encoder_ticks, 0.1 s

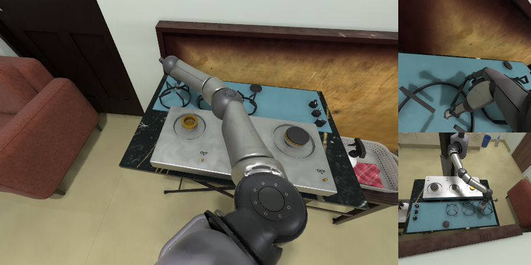R joints 81 39 98 44 -130 -78 111, 654 -406 775, 32 9 -94, -10 -99 -13, 54, tips 12 -6 104, 12 84 105, 5 36 62, -8 34 55. Torso joints 633. Base. Head -40 55. Camera 106 -48 1295, 44 -37 -82, -64 -77 0
2966,2497,3168,2545,568,1163,3315,54,12,-6,104,12,84,105,5,36,62,-8,34,55,633,0,0,2048,1593,2674

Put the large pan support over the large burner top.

2964,2502,3165,2558,564,1165,3330,47,12,-1,104,12,81,105,5,36,62,-8,34,55,633,0,0,2048,1594,2674
